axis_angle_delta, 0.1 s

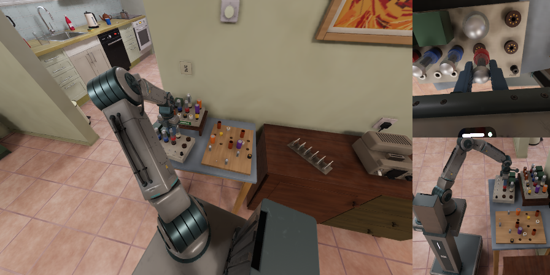R 391 -414 149, 0 0 -100, -100 -5 0, 26. Base. Head -67 47. Camera -44 77 772, 27 -63 -73, -92 -40 0

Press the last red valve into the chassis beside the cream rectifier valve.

position: 0.5 0.1 -1.0; rotation: -0.25 -0.95 0.17 0.3; gripper: 0.0
base: 0.0 0.0 0.0
head: 0.1 0.0
